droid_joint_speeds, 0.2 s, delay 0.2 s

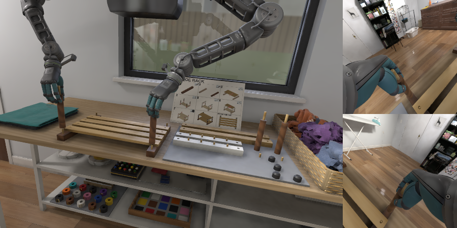R joints 14 78 -79 120 -24 -22 100, 275 -266 189, -6 21 -98, 96 29 0, 18, tips 15 29 124, 21 62 125, 3 62 125, -12 57 122. L joints 18 63 -84 123 -17 -39 89, 274 152 189, -5 -21 -98, -95 30 -2, 19, tips 15 -29 124, 21 -62 125, 4 -63 125, -12 -57 122. Torso joints 709. Base. Camera 987 362 426, -93 -18 -31, -22 97 8

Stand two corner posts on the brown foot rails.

[-0.04, -0.06, 0.01, -0.07, -0.07, 0.01, 0.04, 0.96, 0.000, 0.000, 0.000, 0.000, 0.000, 0.000, 0.000, 0.000, 0.000, 0.000, 0.000, 0.000, -0.02, -0.04, 0.01, -0.07, -0.03, 0.03, 0.02, 0.96, 0.000, 0.000, 0.000, 0.000, 0.000, 0.000, 0.000, 0.000, 0.000, 0.000, 0.000, 0.000, 0.000, 0.000, 0.000, 0.00]
